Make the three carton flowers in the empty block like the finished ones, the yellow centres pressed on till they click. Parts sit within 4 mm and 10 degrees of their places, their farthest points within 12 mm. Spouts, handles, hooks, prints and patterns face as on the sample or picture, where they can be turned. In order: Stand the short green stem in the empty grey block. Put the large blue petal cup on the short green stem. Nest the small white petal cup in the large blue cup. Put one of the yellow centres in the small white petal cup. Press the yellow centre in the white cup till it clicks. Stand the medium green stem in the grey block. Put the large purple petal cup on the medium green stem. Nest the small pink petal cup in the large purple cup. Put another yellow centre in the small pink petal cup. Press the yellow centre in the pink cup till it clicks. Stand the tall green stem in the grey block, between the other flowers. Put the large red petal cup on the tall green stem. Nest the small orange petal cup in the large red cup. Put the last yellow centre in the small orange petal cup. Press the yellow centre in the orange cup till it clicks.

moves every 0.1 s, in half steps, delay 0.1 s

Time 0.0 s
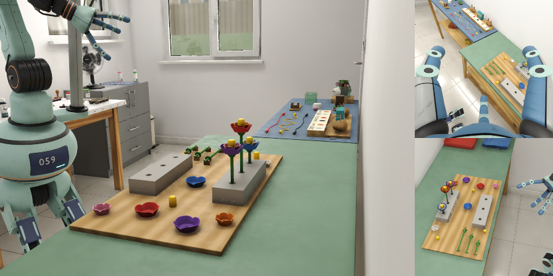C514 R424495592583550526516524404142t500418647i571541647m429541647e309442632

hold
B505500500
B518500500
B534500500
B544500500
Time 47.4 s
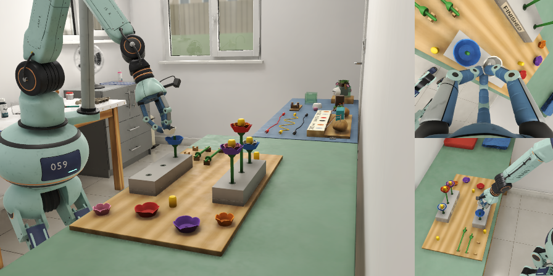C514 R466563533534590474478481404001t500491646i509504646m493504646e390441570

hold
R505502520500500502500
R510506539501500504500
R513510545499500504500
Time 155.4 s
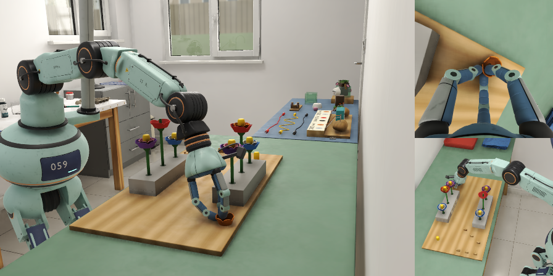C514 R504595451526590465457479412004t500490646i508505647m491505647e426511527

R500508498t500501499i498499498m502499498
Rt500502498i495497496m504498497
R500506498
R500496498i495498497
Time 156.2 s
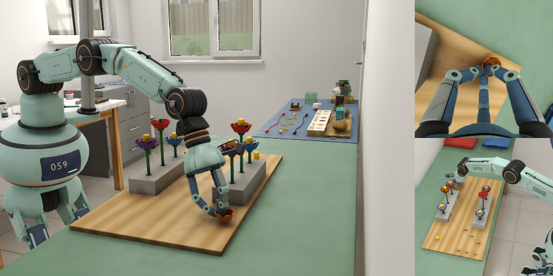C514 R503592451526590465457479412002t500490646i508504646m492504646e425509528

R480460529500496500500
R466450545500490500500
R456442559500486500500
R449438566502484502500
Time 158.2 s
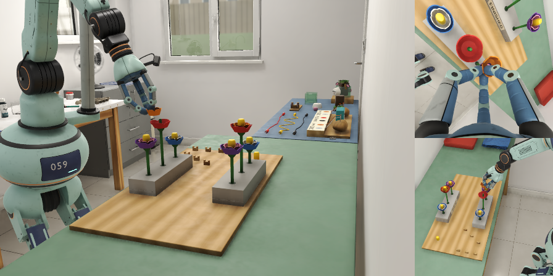C514 R458545511539590482502479402002t500491646i508504646m492504646e379437569

hold
Ri495497497m503499498
hold
hold
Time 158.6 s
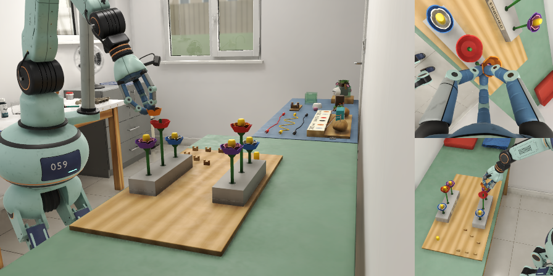C514 R459545511539590482502479402002t500490646i508504646m492504646e380437569

R505502520501500504500
R509506537501500506500
R513508545501500506500
R512508541501500506500
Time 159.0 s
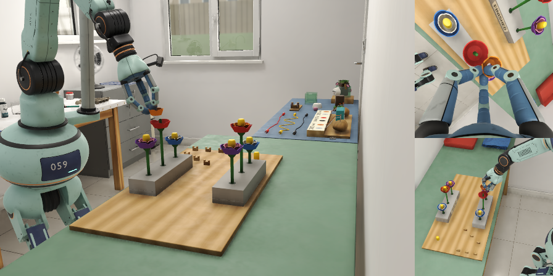C514 R460546516536591482503480402002t500490646i508504646m492504646e380437570

R508508529
R504508516
R501506508
R500504502
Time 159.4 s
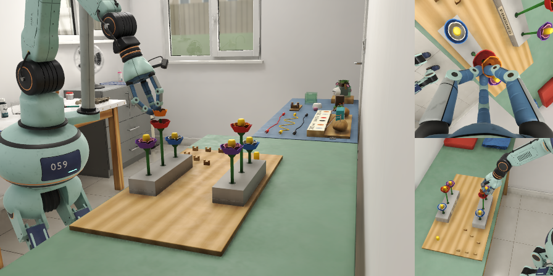C514 R461547522534592482503480402002t500490646i508504646m492504646e380437571

R500506500
R500508500
R500512500
R500514500
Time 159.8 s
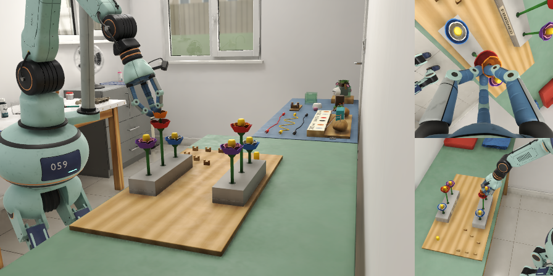C514 R461549522534592483503480402002t500490646i508504646m492504646e381437570

R500514500m502500499
R498512500
hold
R500502500
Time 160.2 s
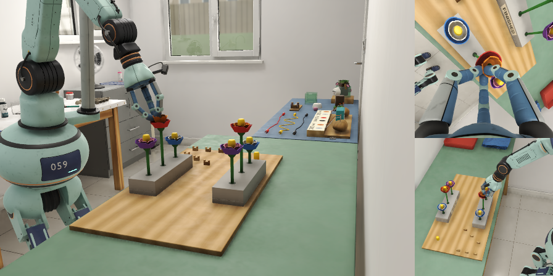C514 R461552522534592483503480402002t500491646i508504646m492505646e382438569

R500500500500500502500
hold
hold
hold
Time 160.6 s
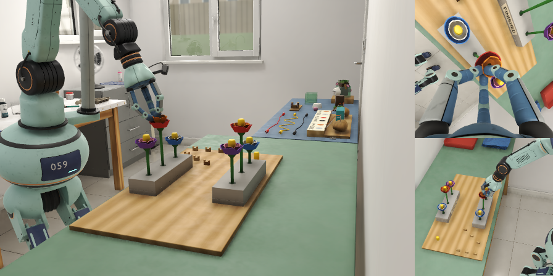C514 R461552522534593483503480402002t500491646i507504646m492505646e383438569

hold
Rt500501500i497499499m502500500
Rt500501500i499500500m501500500
R498498502t500498500i502501500m498501500
Rt500496500i503501500m497502500
hold
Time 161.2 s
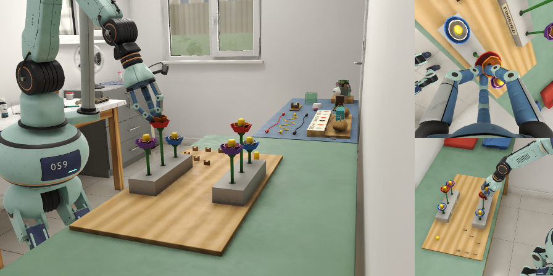C514 R461551522534593483503480402003t500490646i508505647m491505646e382438569

R498500500t500498500m498501500
Ri502501500
hold
Ri502501500
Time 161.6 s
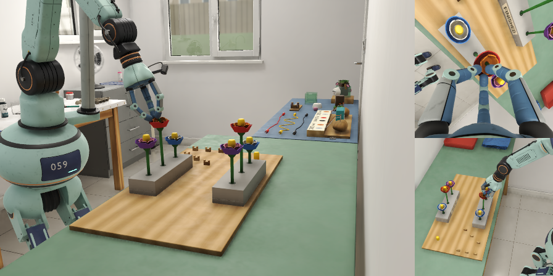C514 R461551522534593483503480402009t500487646i511506647m489506646e382438570

Rt500499500i501501500m499501500
hold
hold
R493478505497500496500t500489500i509506500m490506500
R485460508495500493500
